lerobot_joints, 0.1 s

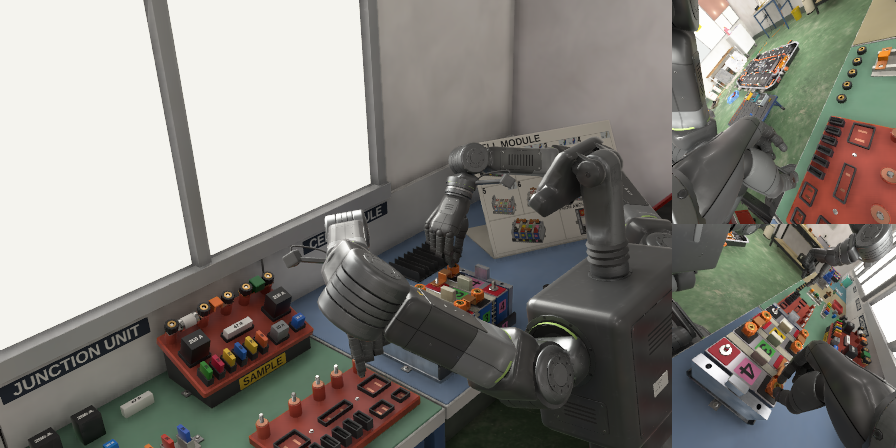R joints 118 42 -88 99 129 -73 -41, 444 -82 988, 0 0 -100, -15 99 0, 0, tips 15 35 124, 16 55 125, 6 43 75, -10 40 66, -21 39 60. L joints 165 46 -143 113 133 -115 -171, 327 330 1004, 0 0 -100, 83 -56 0, 20, tips 15 -22 124, 15 -71 126, 7 -43 74, -10 -40 66, -22 -39 59. Torso joints 173. Base. Camera -412 1020 1724, 68 -61 -41, -69 -72 -8
{"right_j1.pos": 117.6, "right_j2.pos": 41.7, "right_j3.pos": -88.1, "right_j4.pos": 99.0, "right_j5.pos": 129.0, "right_j6.pos": -72.8, "right_j7.pos": -40.9, "right_grip.pos": 0, "right_thumb_x.pos": 15.2, "right_thumb_y.pos": 34.8, "right_thumb_z.pos": 124.3, "right_index_x.pos": 16.3, "right_index_y.pos": 55.2, "right_index_z.pos": 124.7, "right_middle_x.pos": 6.2, "right_middle_y.pos": 43.4, "right_middle_z.pos": 74.7, "right_ring_x.pos": -10.3, "right_ring_y.pos": 40.2, "right_ring_z.pos": 66.1, "right_little_x.pos": -21.3, "right_little_y.pos": 38.9, "right_little_z.pos": 60.0, "left_j1.pos": 164.5, "left_j2.pos": 46.3, "left_j3.pos": -142.6, "left_j4.pos": 113.2, "left_j5.pos": 133.1, "left_j6.pos": -115.2, "left_j7.pos": -170.5, "left_grip.pos": 21, "left_thumb_x.pos": 15.2, "left_thumb_y.pos": -22.3, "left_thumb_z.pos": 124.4, "left_index_x.pos": 15.3, "left_index_y.pos": -71.4, "left_index_z.pos": 125.7, "left_middle_x.pos": 6.6, "left_middle_y.pos": -43.5, "left_middle_z.pos": 73.8, "left_ring_x.pos": -10.1, "left_ring_y.pos": -40.4, "left_ring_z.pos": 66.4, "left_little_x.pos": -21.6, "left_little_y.pos": -38.7, "left_little_z.pos": 59.4, "t1.pos": 173.0, "forward.pos": 0.0, "left.pos": 0.0, "turn_left.pos": 0.0}

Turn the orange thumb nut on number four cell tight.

{"right_j1.pos": 125.3, "right_j2.pos": 47.1, "right_j3.pos": -95.9, "right_j4.pos": 111.2, "right_j5.pos": 115.1, "right_j6.pos": -58.9, "right_j7.pos": -8.2, "right_grip.pos": 2, "right_thumb_x.pos": 15.8, "right_thumb_y.pos": 35.8, "right_thumb_z.pos": 124.3, "right_index_x.pos": 15.2, "right_index_y.pos": 61.6, "right_index_z.pos": 126.8, "right_middle_x.pos": 6.1, "right_middle_y.pos": 43.3, "right_middle_z.pos": 74.7, "right_ring_x.pos": -10.4, "right_ring_y.pos": 40.2, "right_ring_z.pos": 66.2, "right_little_x.pos": -21.0, "right_little_y.pos": 39.0, "right_little_z.pos": 60.0, "left_j1.pos": 164.6, "left_j2.pos": 46.3, "left_j3.pos": -142.6, "left_j4.pos": 113.1, "left_j5.pos": 133.1, "left_j6.pos": -115.3, "left_j7.pos": -170.6, "left_grip.pos": 21, "left_thumb_x.pos": 15.3, "left_thumb_y.pos": -22.4, "left_thumb_z.pos": 124.5, "left_index_x.pos": 15.3, "left_index_y.pos": -71.8, "left_index_z.pos": 125.8, "left_middle_x.pos": 6.5, "left_middle_y.pos": -43.4, "left_middle_z.pos": 73.9, "left_ring_x.pos": -10.1, "left_ring_y.pos": -40.5, "left_ring_z.pos": 66.4, "left_little_x.pos": -21.1, "left_little_y.pos": -38.8, "left_little_z.pos": 58.8, "t1.pos": 172.9, "forward.pos": 0.0, "left.pos": 0.1, "turn_left.pos": 0.0}
